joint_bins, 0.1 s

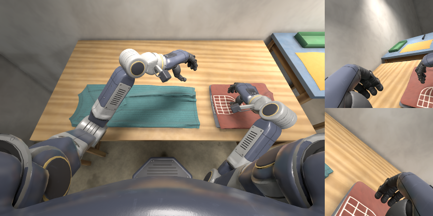R joints 56 -1 -19 122 30 -76 -32, 428 -328 921, 30 0 -96, 96 0 30, 42, tips 15 19 124, 21 75 125, 4 75 125, -12 76 122, -28 78 109. L joints 14 38 -47 104 49 -61 6, 464 -107 1044, 6 -54 -84, -62 64 -46, 42, tips 15 -18 125, 21 -75 126, 4 -75 126, -13 -75 122, -28 -77 109. Torso joints 591. Base. Head 0 62. Camera 97 -1 1434, 47 0 -88, 0 -100 0

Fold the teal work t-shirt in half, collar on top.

128 127 128 128 128 129 127 111 128 128 128 128 128 128 128 128 128 128 128 128 128 128 128 139 139 114 123 135 129 124 111 128 128 128 128 128 128 128 128 128 128 128 128 128 128 128 129 128 128 128 128 128
